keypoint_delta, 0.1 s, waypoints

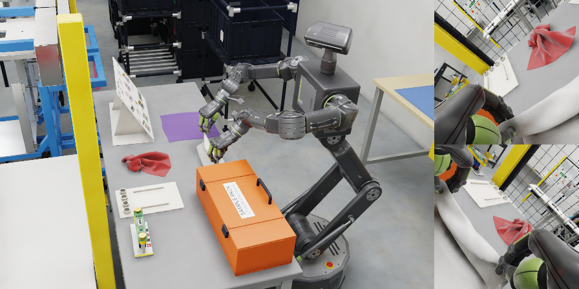R -6 1146 1842, -14 98 -11, -77 -18 -62, 0, tips 16 56 119, 24 47 122, 6 58 127, -10 43 56, -22 42 51. L 37 1161 1640, -12 98 -13, 93 15 33, 0, tips 17 -43 122, 24 -58 125, 7 -56 124, -10 -43 56, -22 -42 51. Base. Camera 1257, 2 55 83, 100 -3 0

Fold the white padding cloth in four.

R499500499500499501500499501t505522483i496489494m499476486r500500500l500500500 L498500499503500501503500501t500489496i499508497m499506497r500500500l501501501 B500500500
